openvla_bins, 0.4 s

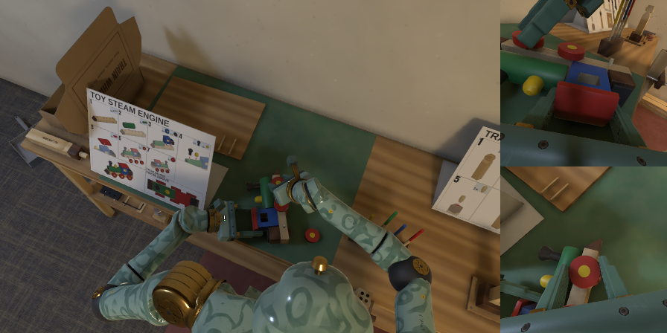R 87 48 1150, -33 -12 93, 84 -48 24, 43. L 21 166 1146, 96 4 28, 10 88 -46, 67. Base. Camera 1131, -1 -46 -89

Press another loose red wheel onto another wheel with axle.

128 128 128 128 128 128 127 128 128 128 128 128 128 133 128 128 128
